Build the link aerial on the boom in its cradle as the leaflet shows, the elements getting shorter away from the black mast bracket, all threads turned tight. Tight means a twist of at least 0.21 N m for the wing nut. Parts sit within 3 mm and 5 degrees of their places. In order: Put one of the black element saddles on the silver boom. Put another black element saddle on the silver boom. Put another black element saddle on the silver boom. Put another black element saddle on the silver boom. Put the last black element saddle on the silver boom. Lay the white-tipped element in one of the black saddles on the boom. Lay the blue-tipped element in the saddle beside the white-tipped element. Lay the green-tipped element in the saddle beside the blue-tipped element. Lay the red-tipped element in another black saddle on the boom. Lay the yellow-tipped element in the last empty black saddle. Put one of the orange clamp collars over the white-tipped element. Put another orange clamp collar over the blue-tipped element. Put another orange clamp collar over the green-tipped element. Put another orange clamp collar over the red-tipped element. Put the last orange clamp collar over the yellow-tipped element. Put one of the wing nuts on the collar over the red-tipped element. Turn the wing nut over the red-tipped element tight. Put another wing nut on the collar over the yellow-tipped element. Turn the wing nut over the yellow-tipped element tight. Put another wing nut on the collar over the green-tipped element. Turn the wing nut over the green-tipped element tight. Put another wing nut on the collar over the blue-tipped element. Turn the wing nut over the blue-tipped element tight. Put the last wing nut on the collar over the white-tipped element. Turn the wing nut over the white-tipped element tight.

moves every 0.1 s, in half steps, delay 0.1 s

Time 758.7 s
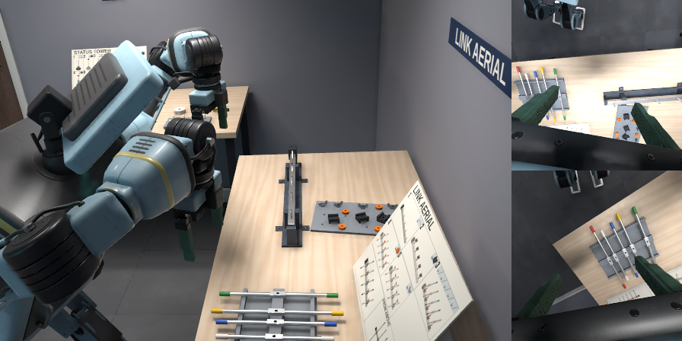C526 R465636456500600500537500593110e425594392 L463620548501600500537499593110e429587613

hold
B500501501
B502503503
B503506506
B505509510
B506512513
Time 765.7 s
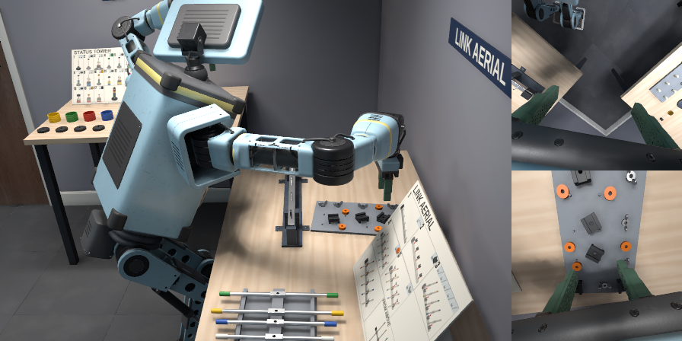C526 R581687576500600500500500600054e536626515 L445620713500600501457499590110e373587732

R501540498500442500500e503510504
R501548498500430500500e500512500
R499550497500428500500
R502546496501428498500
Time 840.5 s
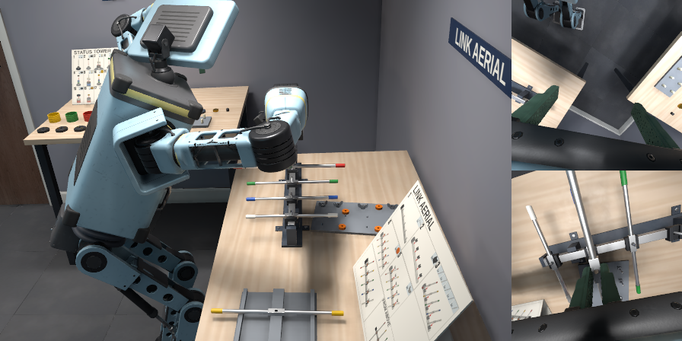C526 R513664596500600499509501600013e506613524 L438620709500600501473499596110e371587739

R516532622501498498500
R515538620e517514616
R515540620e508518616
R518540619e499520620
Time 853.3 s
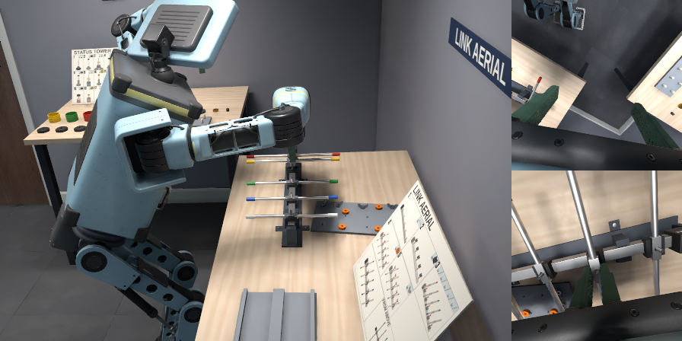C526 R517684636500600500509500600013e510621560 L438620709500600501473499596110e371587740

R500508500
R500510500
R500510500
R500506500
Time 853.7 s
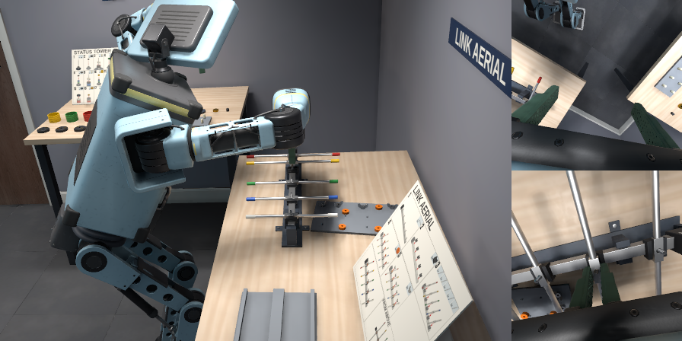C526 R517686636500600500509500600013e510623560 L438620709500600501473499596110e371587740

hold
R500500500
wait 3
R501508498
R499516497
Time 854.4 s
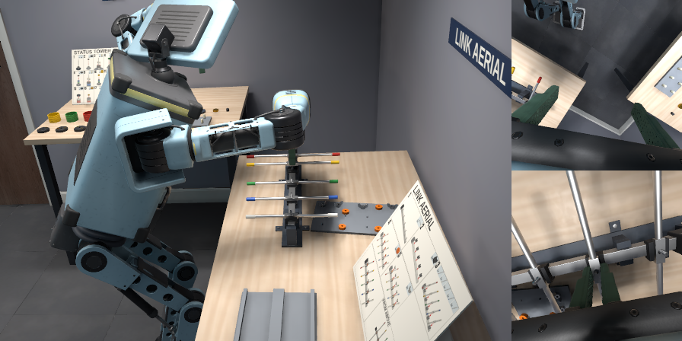C526 R517686636500600500509500600013e510623560 L438620709500600501473499596110e371587740

R499516497
R501510498
R501508498
R501508498
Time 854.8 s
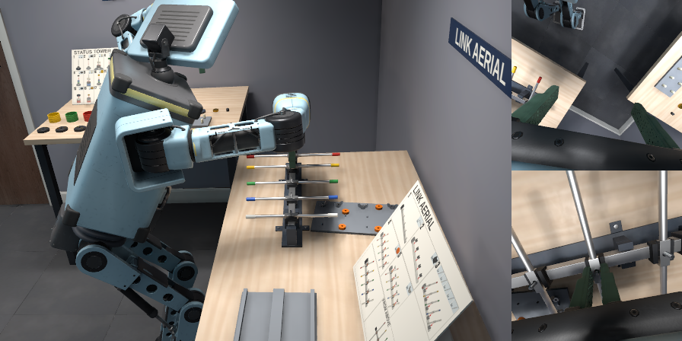C526 R517689636500600500509500600013e510625560 L438620709500600501473499596110e371587740

R500508500
R500508500
hold
hold
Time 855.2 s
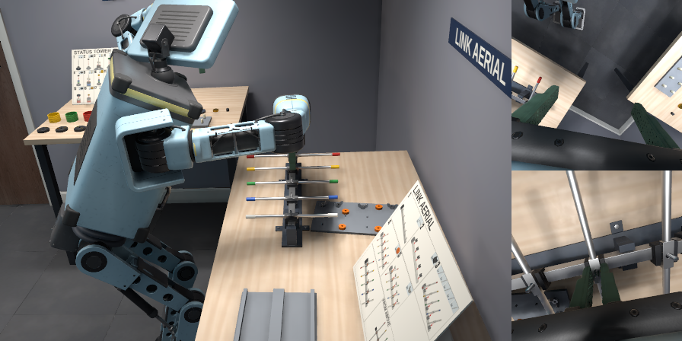C526 R517691636500600500509500600013e510625560 L438620709500600501473499596110e371587740

R500502500500500500510
R500502500500500500509
hold
hold
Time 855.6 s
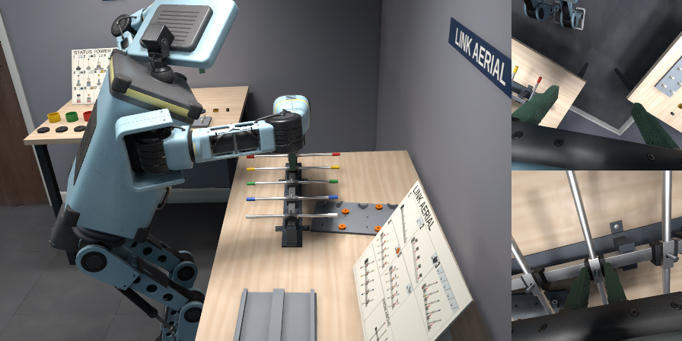C526 R517691636500600500509500600022e510625560 L438620709500600501473499596110e371587740

R500496500
R500462500500494500500e499474497
R506426494500486500508e499454490
R526428469500464500500
R549458440499442502500
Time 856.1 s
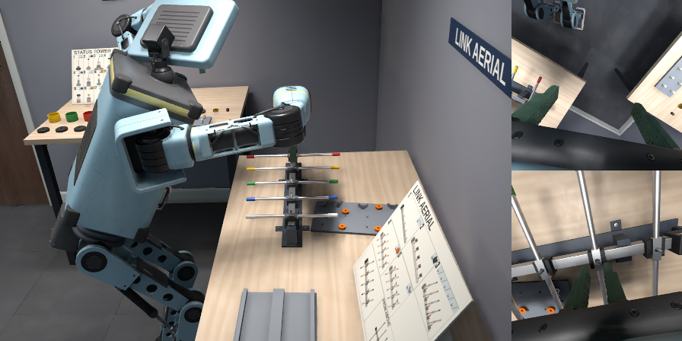C526 R519679633501600500495500600022e510619557 L438620709500600501473500596110e371587740

R566496420499434502500
R572524414500432500500
R573536412500430500500e499522434
R573534412500430500500e496514441
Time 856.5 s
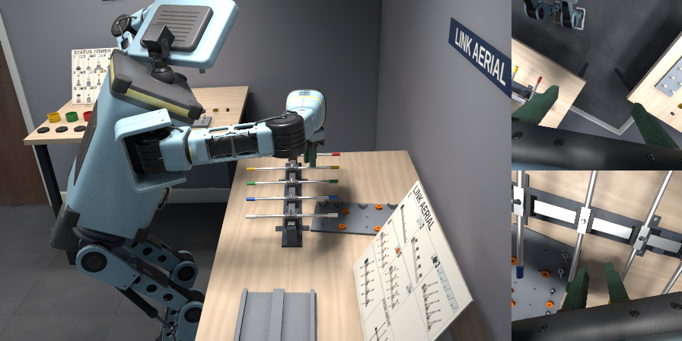C526 R534682614500600500447500585030e510622542 L438620709500600501473500596110e371587740

R573534412498432499500
R573536412498432499500
R571548416500430500500
R563552425501432498500
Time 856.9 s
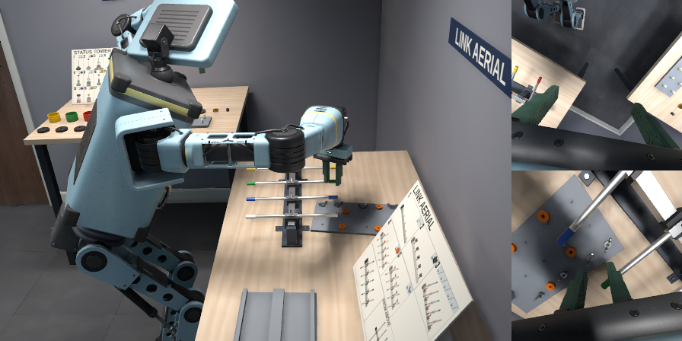C526 R550690595500600500412500547030e509627531 L438620709500600501473500596110e371587740

R539566453498446499500
R518570480498464499500e499528502
R504546497500480500500e499514502
R500514500
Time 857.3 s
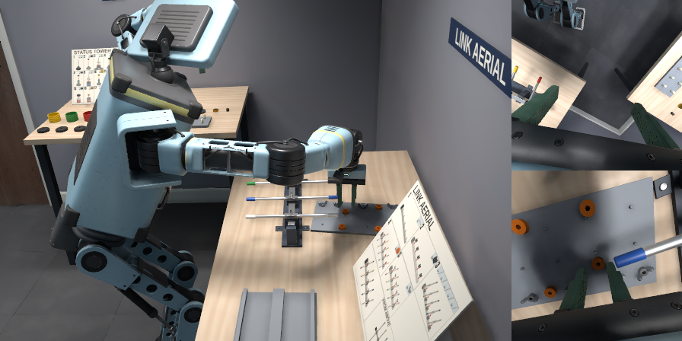C526 R556703589499600500402499519030e509633530 L438620709500600501473499596110e371587740

hold
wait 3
R499500502
hold
hold
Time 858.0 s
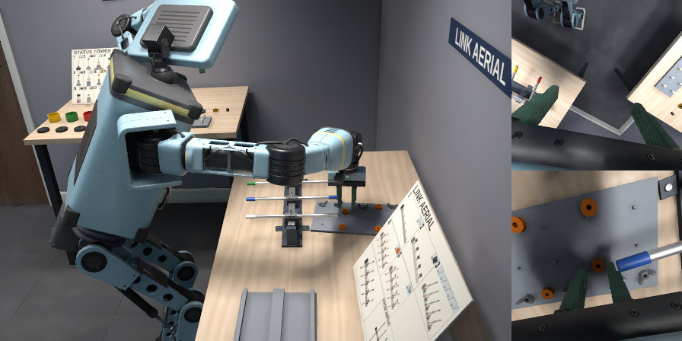C526 R555703589500600500402500519030e509633530 L438620709500600501473499596110e371587740

hold
R496516503
R494530503
R496530503
R500520500
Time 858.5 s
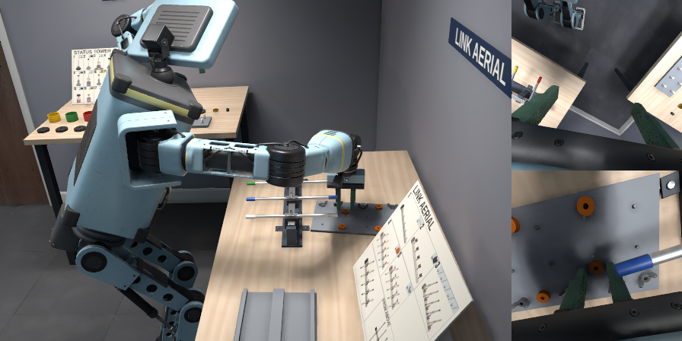C526 R555707590500600500402500519030e509635531 L438620709500600501473499596110e371587740

R501510498
hold
R500502500501500498470
hold
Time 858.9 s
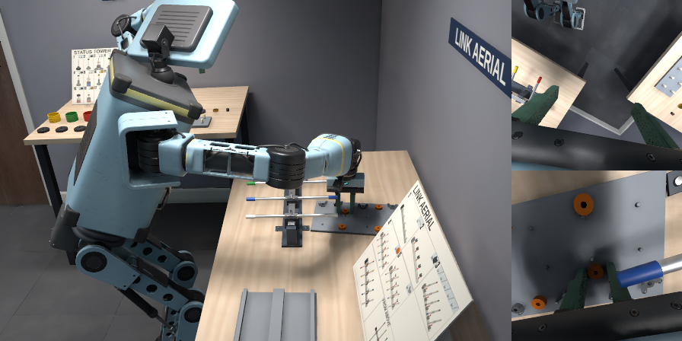C526 R555709590500600500402500519030e508636531 L438620709500600501473499596110e371587740

hold
hold
hold
hold
R501460498
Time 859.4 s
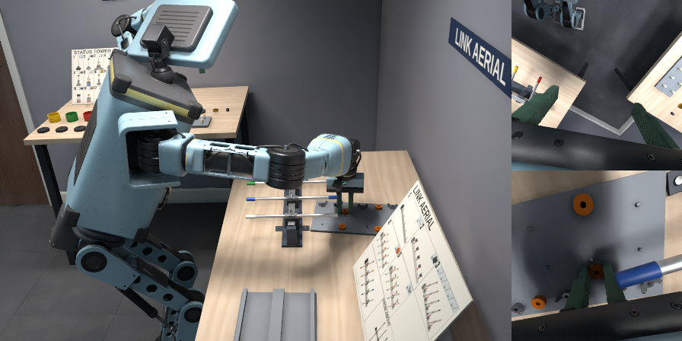C526 R555709590500600500402500519021e508636531 L438620709500600501473499596110e371587740

R500414500500504500500
R496386498500528500500e501440489
R486386492499556502500
R456414472499574502500
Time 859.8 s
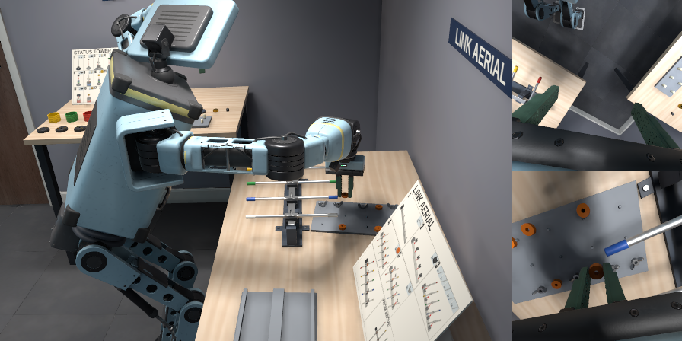C526 R553687589501600500408501539021e508625527 L438620709500600501473499596110e371587740

R424452447499580502500
R405484432502584501500e461488404
R398504429502586501500e451496401
R395514429501586503500e445504404
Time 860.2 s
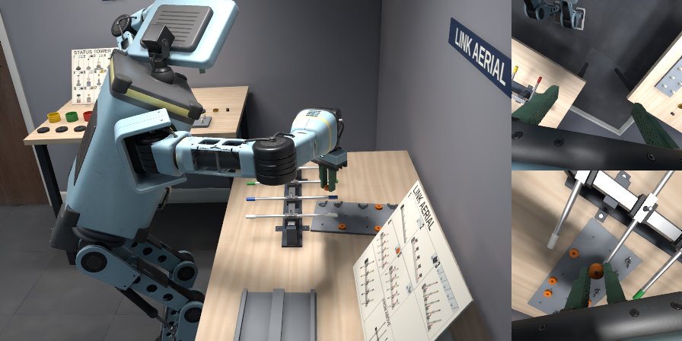C526 R535681576501600500449501586021e500622507 L438620709500600501473500596110e371587740

R398514431501584503500e442508414
R409512437500574504500e442508423
R426510448501560503500
R454508471499536502500
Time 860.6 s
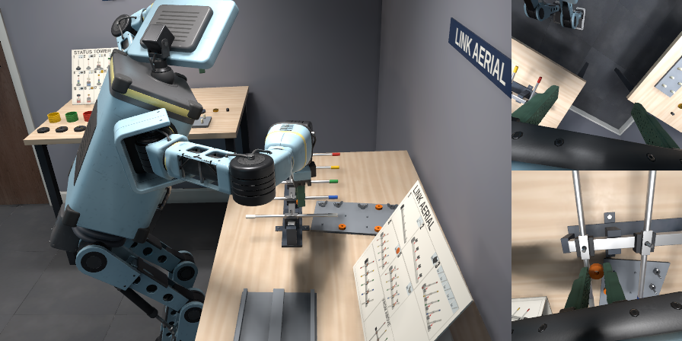C526 R515684562501600500502500600021e487623491 L438620709500600501473499596110e371587740

hold
hold
hold
hold
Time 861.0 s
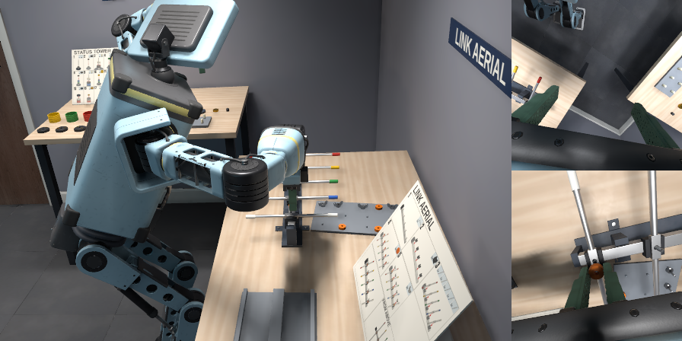C526 R513684561500600500507500600021e486624490 L438620709500600501473499596110e371587740

hold
R501500498
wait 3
R494504499
R489506499
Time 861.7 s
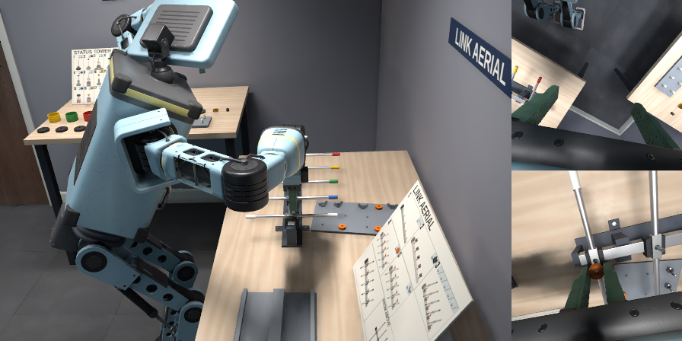C526 R513684561500600500507500600021e486624489 L438620709500600501473499596110e371587740

R494506499
R497506501
R500508500
R500508500
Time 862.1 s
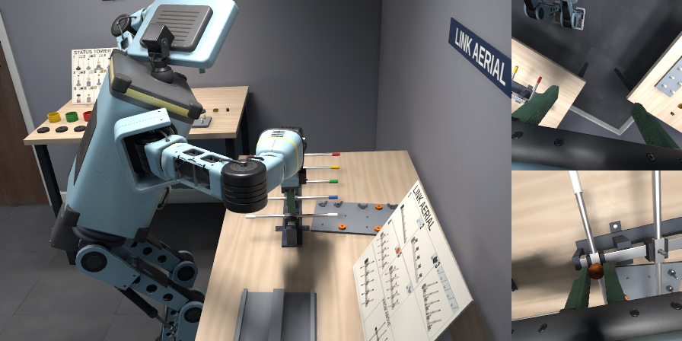C526 R512686561500600500507500600021e486625489 L438620709500600501473499596110e371587740

R500510500
R500512500
hold
hold
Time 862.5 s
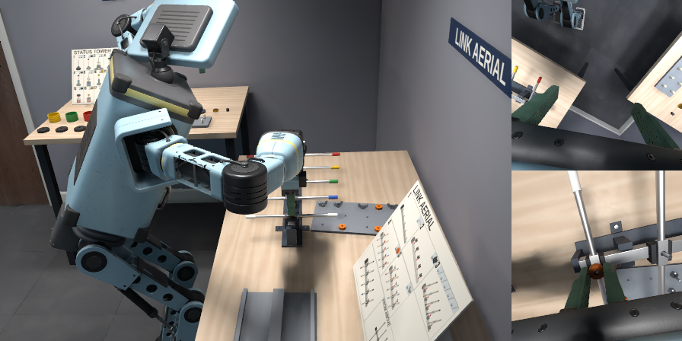C526 R512688561500600500507500600021e486625489 L438620709500600501473499596110e371587740

hold
R500506500
R500510500
R500512500
R500510500
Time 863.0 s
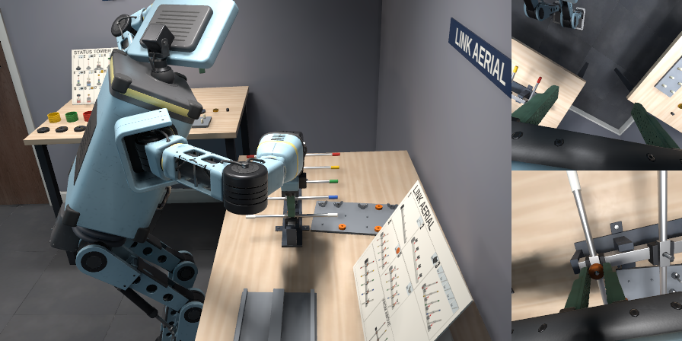C526 R512689561500600500507500600021e486626489 L438620709500600501473499596110e371587740

hold
hold
hold
R500504500500500500510
R500504500500500500509
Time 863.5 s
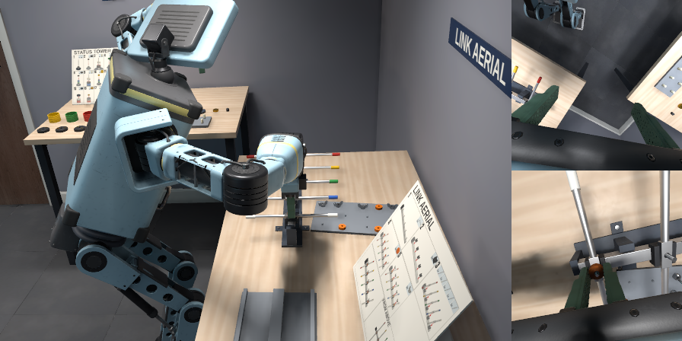C526 R512690561500600500507500600021e486626489 L438620709500600501473499596110e371587740

hold
hold
R518490501
R549472502
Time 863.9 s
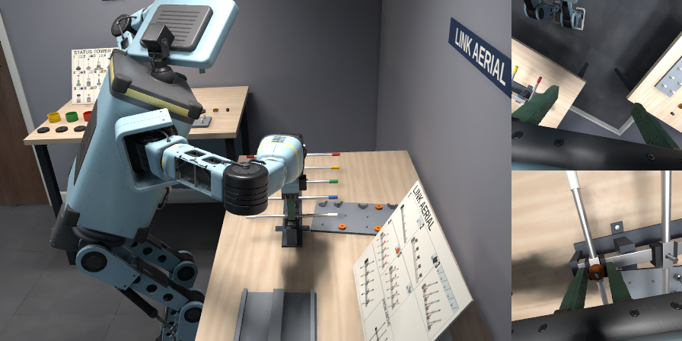C526 R513689561500600500507500600030e486626490 L438620709500600501473499596110e371587740

R585468503
R614484505500502500500e535488540
R629498506e544492553
R634502504e545496561
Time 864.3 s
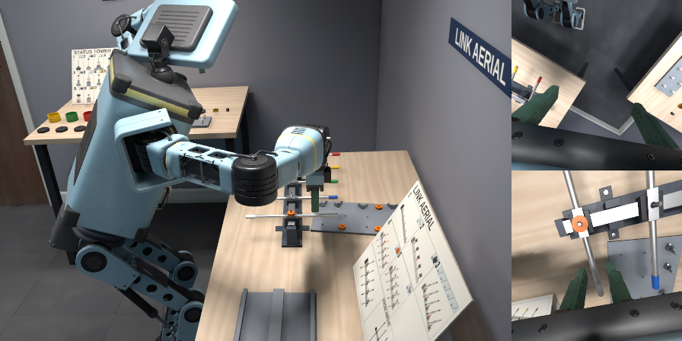C526 R536685562500600500508500600030e494624498 L438620709500600501473499596110e371587740

R630502504e546498570
R625500504
R616512504499502497500
R603534503
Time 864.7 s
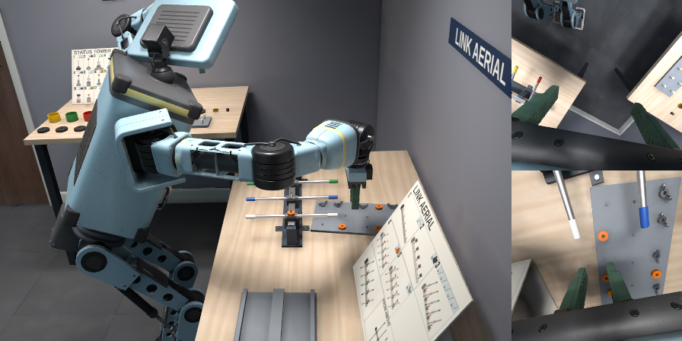C526 R563686563499600500509500600030e504625515 L438620709500600501473499596110e371587740

R585554503
R552574501
R519582499
R504556497
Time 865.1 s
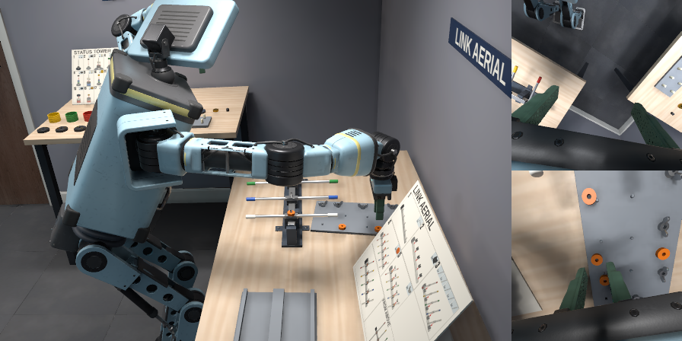C526 R575701563499600500509500600030e508634528 L438620709500600501473499596110e371587740

R500520500499500497500
hold
hold
R500516500e501500503
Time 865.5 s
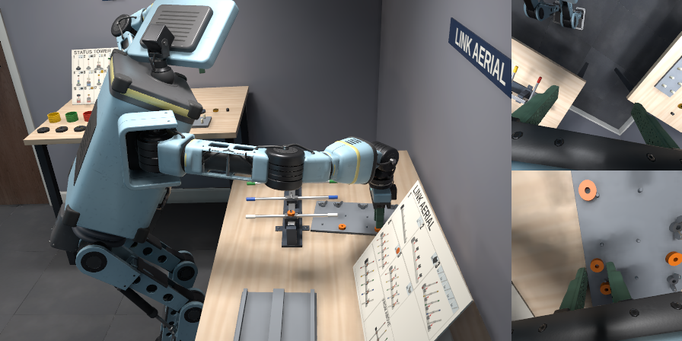C526 R575704563500600500509500600030e508635528 L438620709500600501473499596110e371587740

R499530502
R499528502
R500520500
R500510500
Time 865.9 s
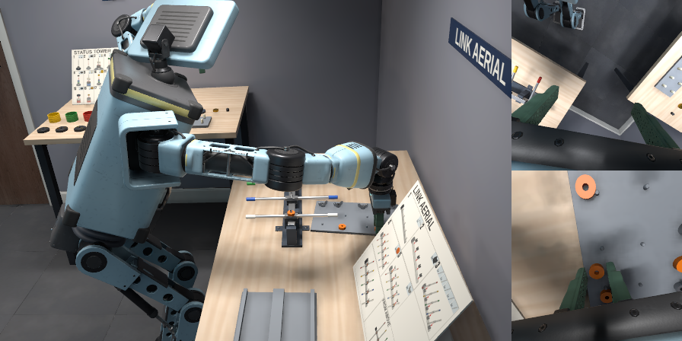C526 R575709563500600500509500600030e508637529 L438620709500600501473499596110e371587740

hold
R500502500500500500470
hold
hold
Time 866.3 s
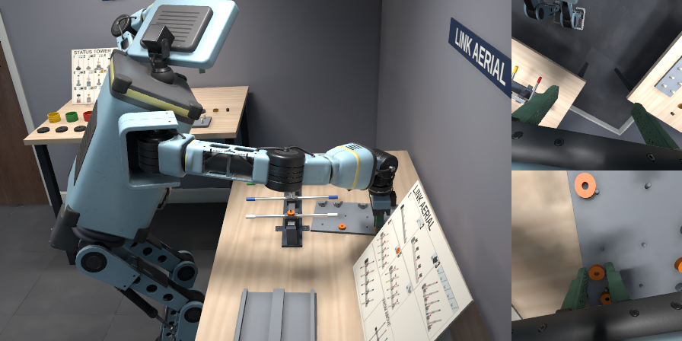C526 R575709563500600500509500600020e508637529 L438620709500600501473499596110e371587740

hold
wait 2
R498458499
R490416501
R462410516
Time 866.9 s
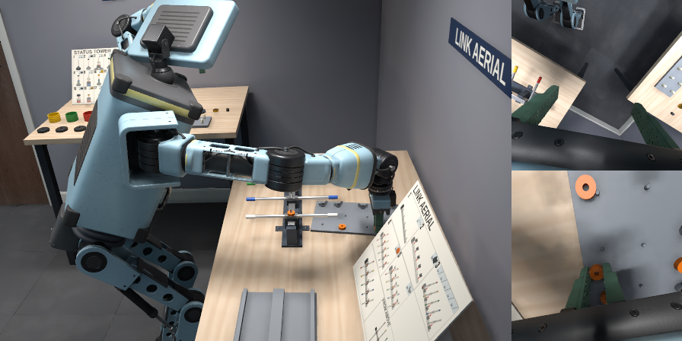C526 R575703563500600500509500600019e508633526 L438620709500600501473499596110e371587740

R430434528e482458445
R408456536501498503500e479464446
R391474541
R380484544
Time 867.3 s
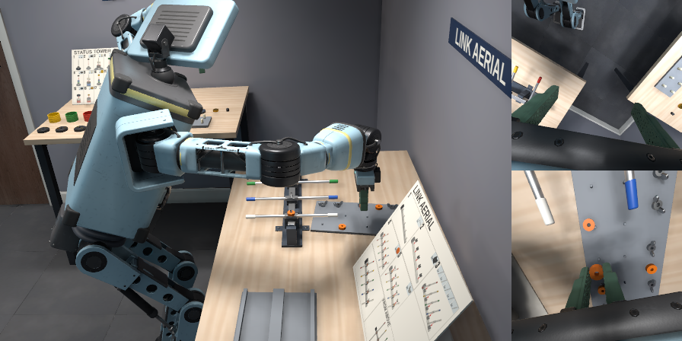C526 R558690569501600500508500600019e503625515 L438620709500600501473499596110e371587740

R377486547
R377484547501498503500
R377484547e494484490
R388486544
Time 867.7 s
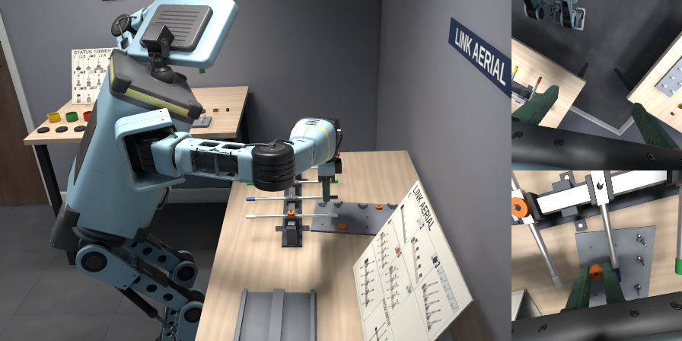C526 R532686579501600500507500600019e501623509 L438620709500600501473500596110e371587740

R403490536
R437494525499498502500
hold
R496500503
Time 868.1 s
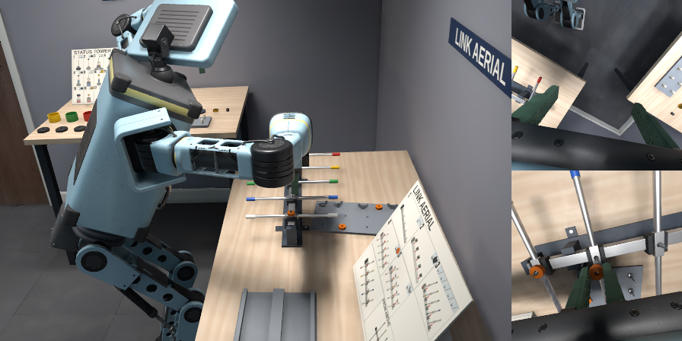C526 R515684586501600499506501600019e502622511 L438620709500600501473499596110e371587740

R500500500502500501500
hold
hold
hold
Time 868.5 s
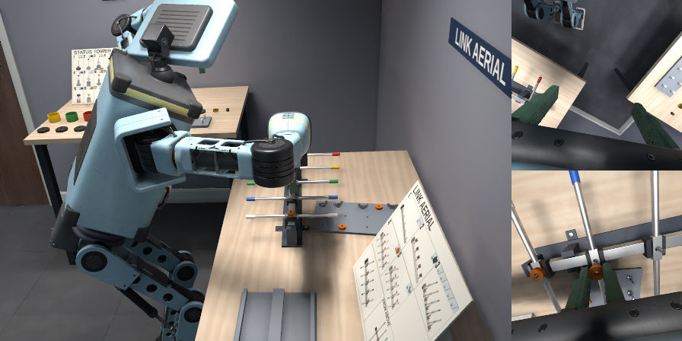C526 R515684586500600500506500600019e501622510 L438620709500600501473499596110e371587740

hold
R501500503
hold
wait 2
R494502499
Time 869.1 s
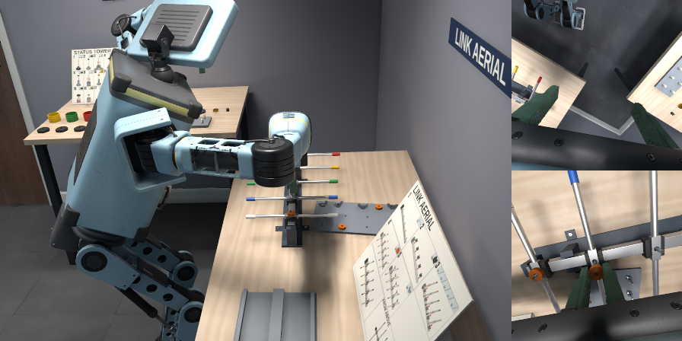C526 R515684586500600500506500600019e502622511 L438620709500600501473499596110e371587740

R488504501
R493506501
R497508501
R500508500
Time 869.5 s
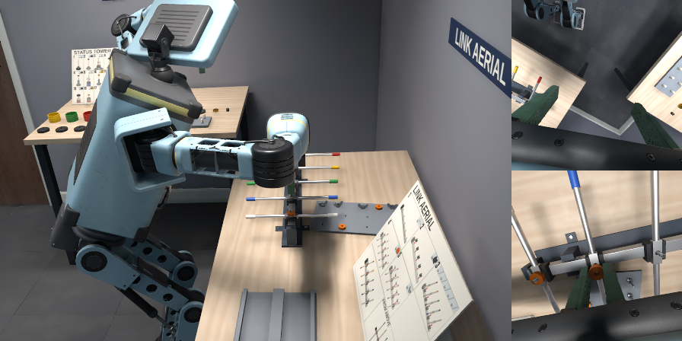C526 R513685586500600500506500600019e501623511 L438620709500600501473499596110e371587740

R500508500
R500510500
R500512500
R500510500
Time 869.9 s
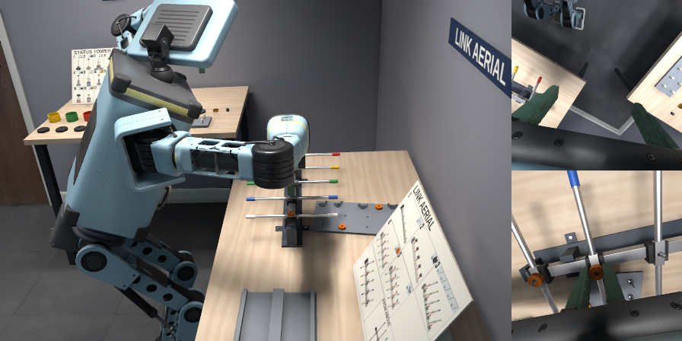C526 R513687586500600500506500600019e502624511 L438620709500600501473499596110e371587740

hold
hold
R500506500
R500512500
R500512500
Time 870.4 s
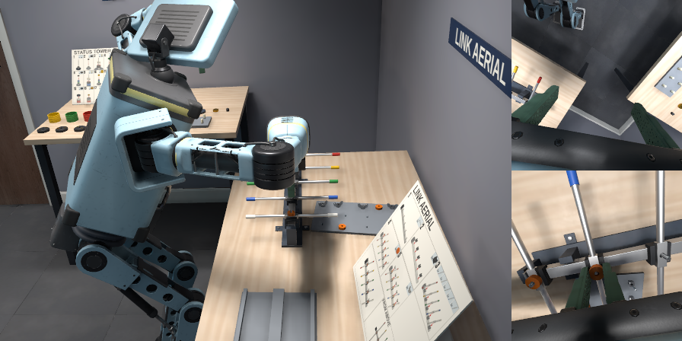C526 R513688586500600500506500600019e502625511 L438620709500600501473499596110e371587740

R500508500
R500506500
hold
hold
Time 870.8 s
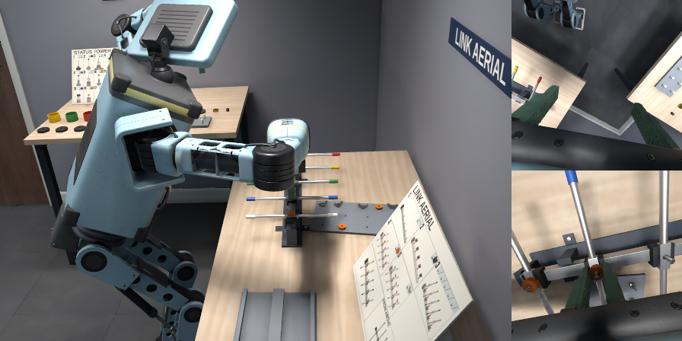C526 R513690586501600500506500600019e502625511 L438620709500600501473499596110e371587740

R500504500499500502511
hold
R500504500500500500500
hold
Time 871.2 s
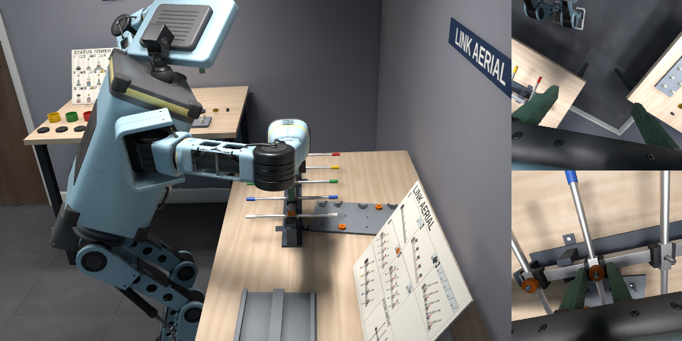C526 R514690586500600500506500600030e502625511 L438620709500600501473499596110e371587740

R501494498
R510462494500496500500
R528436486500492500500e492464489
R565456469500486500500
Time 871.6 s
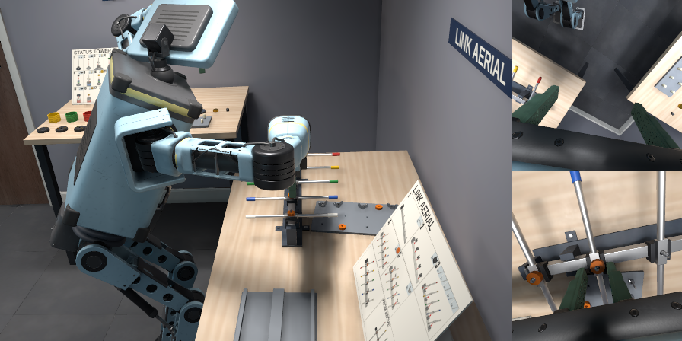C526 R516683585500600500503500600030e501621510 L438620709500600501473499596110e371587740

R597494455500480500500
R611518446500478500500
R611528446500476500500
R596550452501476498500
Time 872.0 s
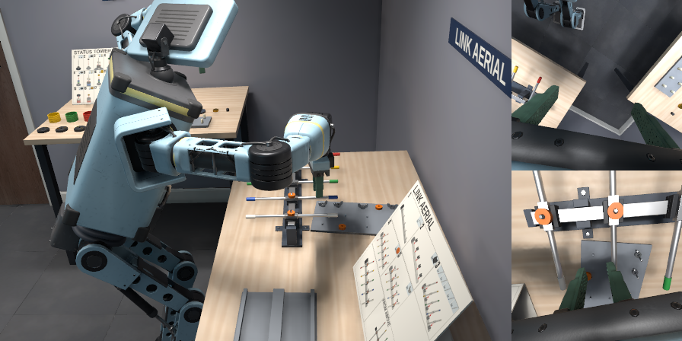C526 R539684574499600500487500599030e500623508 L438620709500600501473499596110e371587740

R575574463499478497500
R544586478499484497500e508530514
R515584492499490497500
R500552500
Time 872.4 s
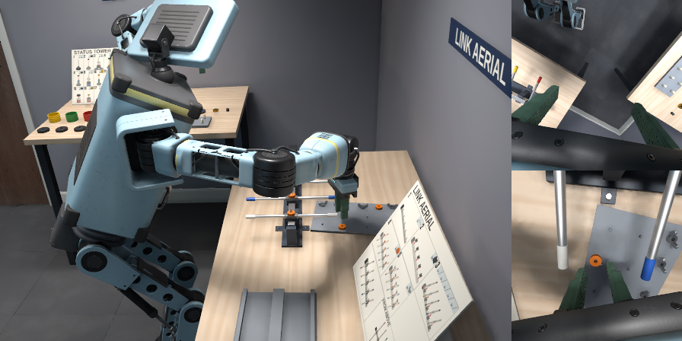C526 R549702568500600500475500597030e502630510 L438620709500600501473499596110e371587740

R499516502
R500502500
hold
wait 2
R501514498500498500500
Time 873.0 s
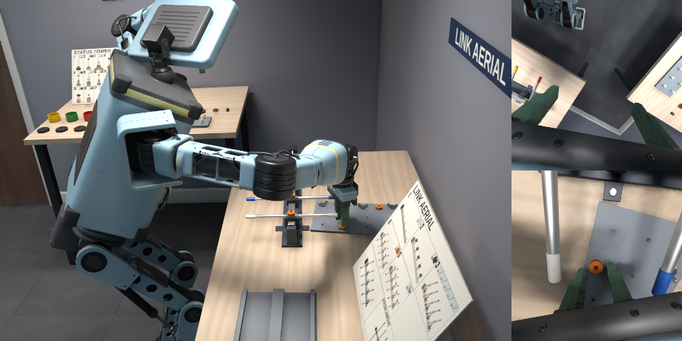C526 R549704569501600500475500597030e502631511 L438620709500600501473499596110e371587740

R501526498
R501528498
R502520501
R500510500
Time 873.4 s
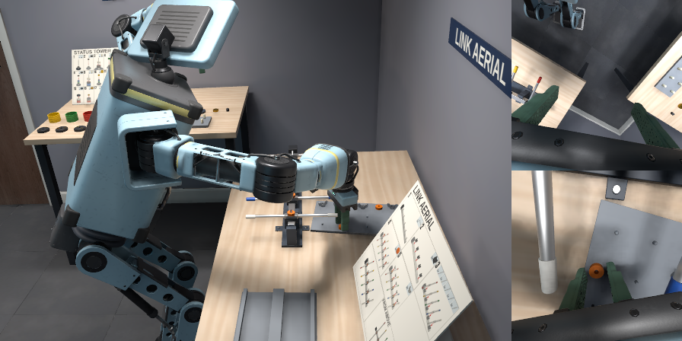C526 R549709568500600500474500597030e502634511 L438620709500600501473499596110e371587740

hold
hold
R500502500499500502470
hold
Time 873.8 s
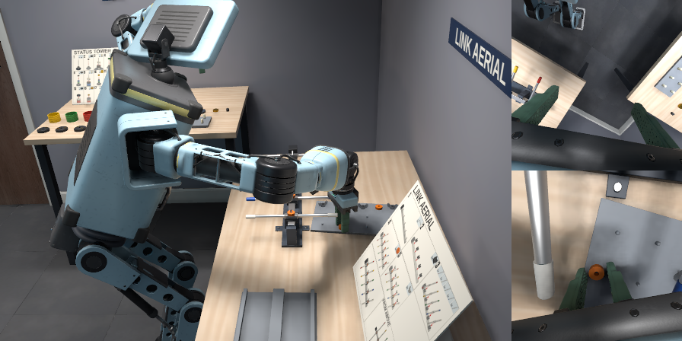C526 R549709568500600500474500597026e502634512 L438620709500600501473499596110e371587740

hold
hold
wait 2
R498462499
R497420501500502500500e497462489
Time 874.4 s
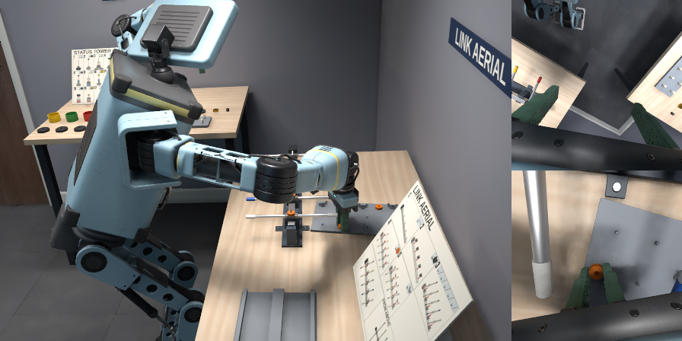C526 R549708568500600500474500597019e502633511 L438620709500600501473499596110e371587740

R491394516501508498500e498448495
R476400532500514500500
R455432562499518502500
R436470584499518502500
